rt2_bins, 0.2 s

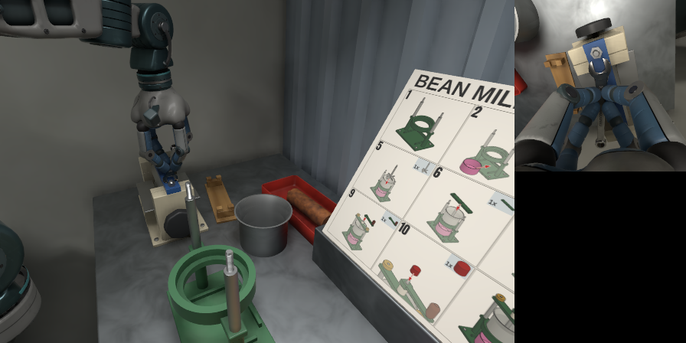R 503 58 148, 2 4 -100, -38 92 2, 9, tips 0 -11 159, 16 0 159, 0 17 156, -14 0 156. Base. Camera 364 -529 431, 45 75 -48, 85 -52 -2

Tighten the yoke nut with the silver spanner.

0 120 129 128 128 128 160 255 128 128 128 128 128 128 128 128 128 128 128 128 128 128 128
